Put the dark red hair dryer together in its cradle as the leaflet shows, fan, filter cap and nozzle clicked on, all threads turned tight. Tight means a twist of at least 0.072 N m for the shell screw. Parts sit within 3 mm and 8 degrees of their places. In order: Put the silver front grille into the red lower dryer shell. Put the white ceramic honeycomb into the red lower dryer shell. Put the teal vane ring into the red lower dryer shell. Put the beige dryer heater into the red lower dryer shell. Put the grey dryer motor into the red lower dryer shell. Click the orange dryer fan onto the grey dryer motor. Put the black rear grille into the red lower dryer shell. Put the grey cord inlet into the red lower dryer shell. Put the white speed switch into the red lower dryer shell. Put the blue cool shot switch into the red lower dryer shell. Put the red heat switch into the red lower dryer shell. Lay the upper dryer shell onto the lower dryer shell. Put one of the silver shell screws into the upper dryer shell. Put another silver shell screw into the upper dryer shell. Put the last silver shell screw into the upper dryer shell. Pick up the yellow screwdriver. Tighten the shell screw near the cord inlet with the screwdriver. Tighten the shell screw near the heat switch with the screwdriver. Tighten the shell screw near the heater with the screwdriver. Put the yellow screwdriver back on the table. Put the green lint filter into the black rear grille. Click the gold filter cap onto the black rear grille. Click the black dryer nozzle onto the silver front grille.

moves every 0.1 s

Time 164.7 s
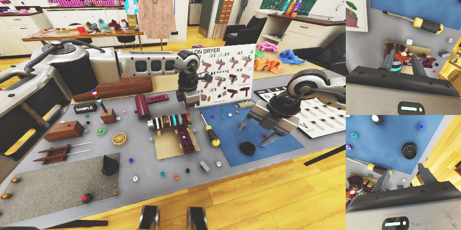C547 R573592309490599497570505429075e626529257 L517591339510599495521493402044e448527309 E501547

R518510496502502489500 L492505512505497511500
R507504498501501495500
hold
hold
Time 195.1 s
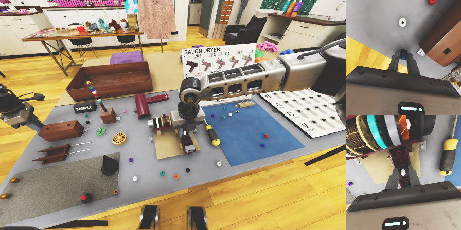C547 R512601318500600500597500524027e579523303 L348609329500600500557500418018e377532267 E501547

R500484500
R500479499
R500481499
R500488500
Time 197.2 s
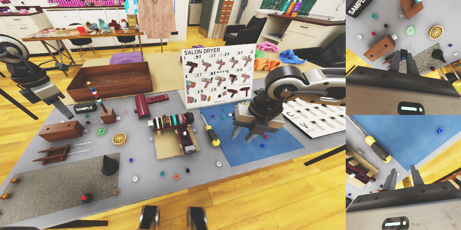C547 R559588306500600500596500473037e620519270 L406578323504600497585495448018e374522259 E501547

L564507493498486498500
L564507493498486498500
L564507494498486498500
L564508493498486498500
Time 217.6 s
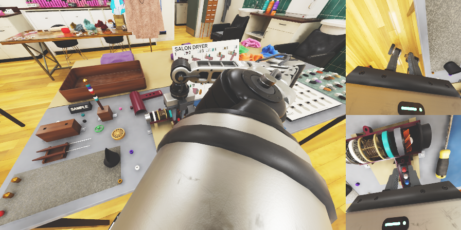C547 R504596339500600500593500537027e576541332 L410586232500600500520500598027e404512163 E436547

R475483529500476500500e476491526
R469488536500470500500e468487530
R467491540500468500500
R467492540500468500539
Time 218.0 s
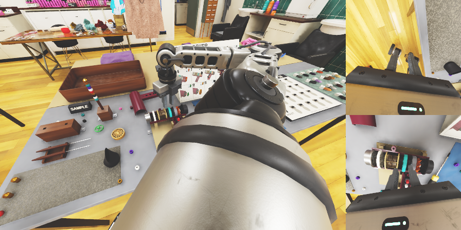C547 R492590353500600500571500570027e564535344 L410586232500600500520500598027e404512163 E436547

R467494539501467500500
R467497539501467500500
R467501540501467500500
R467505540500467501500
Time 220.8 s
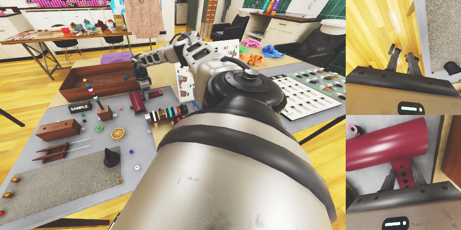C547 R457613394500600500458500591043e512532356 L410586232500600500520500598027e404512163 E436547

R500500500500500500490
R500500500500500500490
R500500500500500500490
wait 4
R500491500
R501480499
R503468493
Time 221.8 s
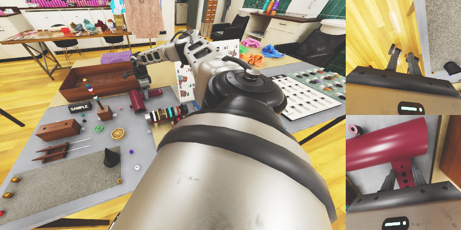C547 R457609394500600500458500591043e514531356 L410586232500600500520500598027e404512163 E436547

R506461485
R510458477e530483500
R513458471e531485499
R513460469
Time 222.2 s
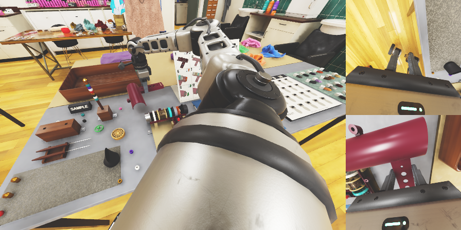C547 R461592385499600501458499591043e526524356 L410586232500600500520500598027e404512163 E436547

R512463471
R509472478
R506482485
R503491493
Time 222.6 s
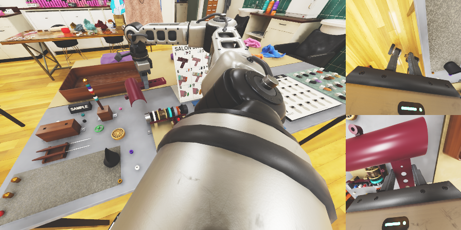C547 R465580376500600501458499591043e535523355 L410586232500600500520500598027e404512163 E436547

hold
hold
hold
B500500499
B496500492
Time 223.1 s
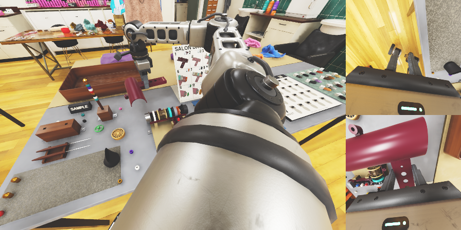C547 R465579375500600500458500591043e535523355 L410586232500600500520500598027e404512163 E436547

B489500478
R502500500 B481501461
B474501447
R502500500 L501500501 B469502437
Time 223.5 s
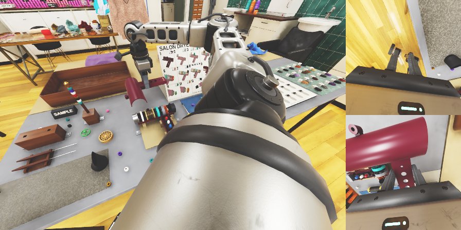C547 R466579375500600500458500591043e535523355 L410586232500600500520500598027e404512163 E436547

B466502431
R501499500 B466502429
B467502431
B470502438
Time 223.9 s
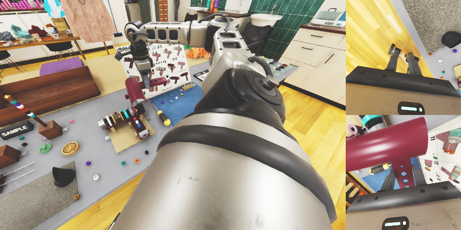C547 R466579375500600500458500591043e535523355 L410586232500600500520500598027e404512163 E436547

B474502448
L499500499 B481501461
R498500499 B489500476
B498500489
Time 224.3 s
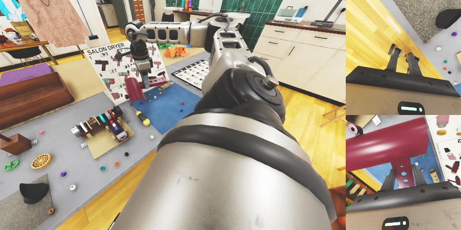C547 R465579375499600500458500591043e535523355 L410586232500600500520500598027e403512163 E436547

R497500500 B509500487
R499500500 B521500473
B532499456
B541498443
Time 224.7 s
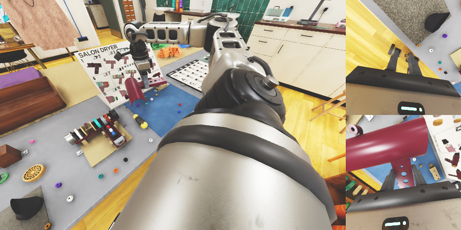C547 R465579375500600500458500591043e535523356 L410586232500600500520500598027e404512163 E436547

R500501501 B547497435
B549497432
R501500501 L500500501 B546497436
B540497444
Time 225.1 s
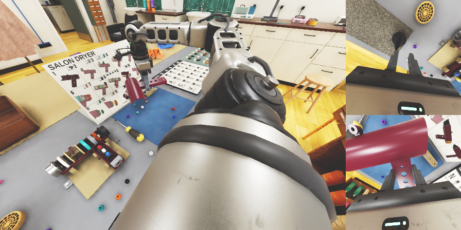C547 R466579375500600500458500591043e536523355 L410586232500600500520500598027e404512163 E436547

B530498457
R500499499 B518499474
R499499498 L501499498 B506500490
R499499498 L501499497
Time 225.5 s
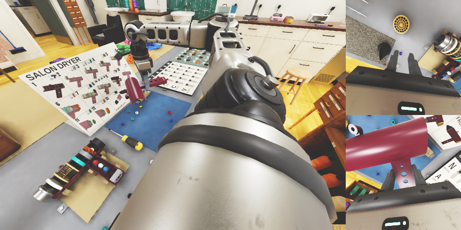C547 R466579375500600500458500591043e535523355 L410586232500600500520500598027e404512163 E436547

hold
hold
hold
hold
hold
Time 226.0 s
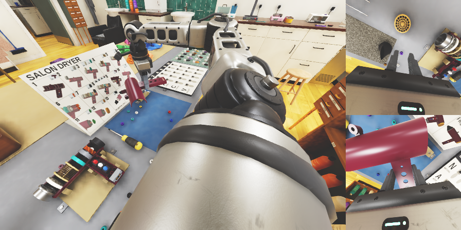C547 R465579375500600500458500591043e535523355 L410586232500600500520500598027e404512162 E436547

E511500
E535500
E569500
E602500
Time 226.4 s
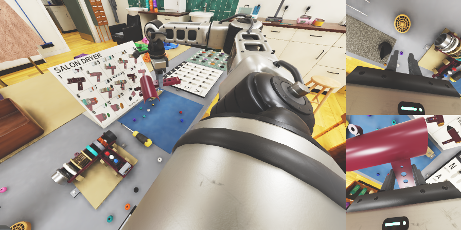C547 R490579379500600500474500597043e555523348 L411586247500600500536500593027e394512180 E446547

E627500
E638500
E635500
E617500
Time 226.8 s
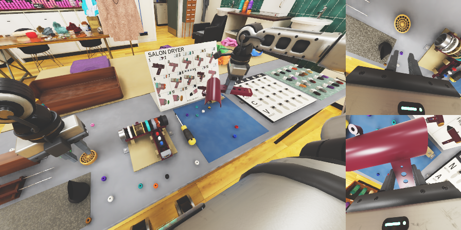C547 R572579361500600500530500595043e610523299 L434586293500600500581500559027e383512245 E479547

E587500
hold
hold
hold
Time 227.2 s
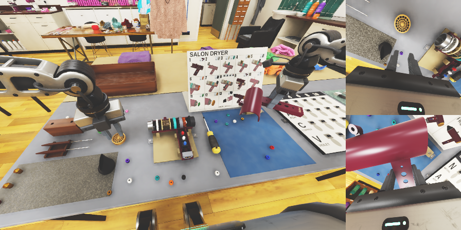C547 R600579341500600500551500586043e622523273 L450586306500600500592500539027e389512272 E492547

hold
hold
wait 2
R490501498500503500500
R477503494500508500500
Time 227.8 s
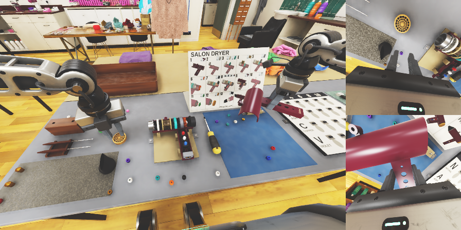C547 R597579340500600500554500584043e622523272 L450586306500600500592500538027e389512272 E492547

R460506490500513500500
R447509487500517500500
R440510486500520500500
R438510485500521501500e487492522
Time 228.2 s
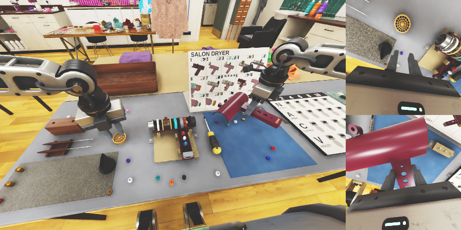C547 R575583335501600501574499567043e620522277 L450586306500600500592500538027e389512272 E492547

R438510484500521501500
R438509485499521501500
R438510485499521501500
R438510485500521501500
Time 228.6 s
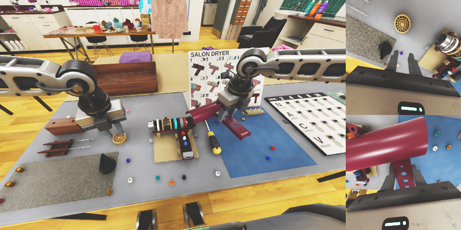C547 R548588328500600500591500542043e611519290 L450586306500600500592500538027e389512272 E492547

R439509485500521500500e463492535
R442509485500520500500
R455507489500516501500
R470504493500511501500
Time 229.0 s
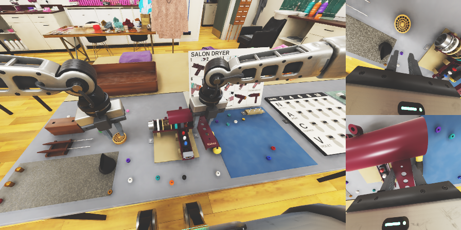C547 R527591322500600500598500518043e595517303 L451586306500600500592500538027e390512272 E492547

R486502497500506501500
hold
hold
hold
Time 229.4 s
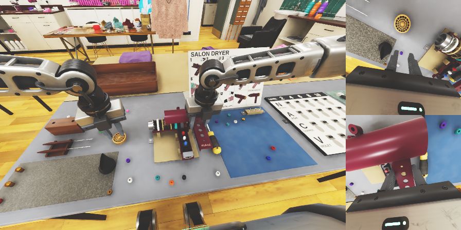C547 R524591322500600500599500514043e592517305 L450585306500600500592500538027e389512272 E492547

R493499499500500501500
R485499497500500503500
R474500495500500506500
R468501494499500507500
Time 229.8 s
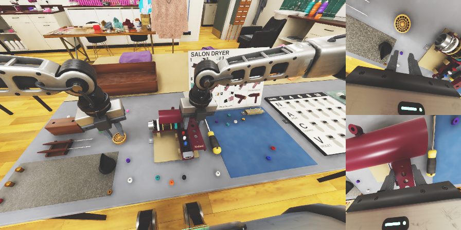C547 R516591320494600500599506514043e589518307 L450585306500600500592500538027e389512272 E492547

R474507496499499506500
R485513498
R494516499500500502500
R498515499
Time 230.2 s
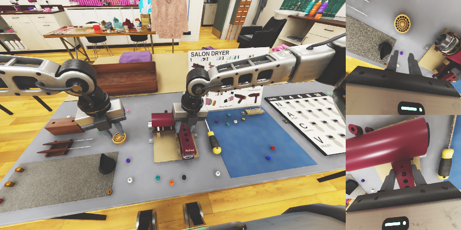C547 R510597319489599499598511515043e585521309 L450586306500600500592500538027e389512272 E492547

R499510500e498501501
R498505500
R498501500501500498500
R498501500501500496500
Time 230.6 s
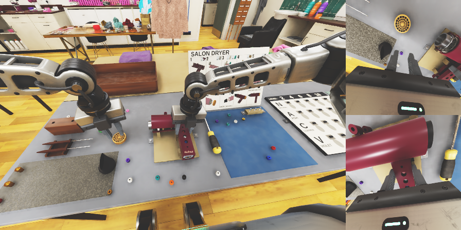C547 R510598319491600499598509515043e583521310 L450585306500600500592500538027e389511272 E492547

R499501500501500494500
R500501500501501493500
R500501501501501495500
R500501502500500497500
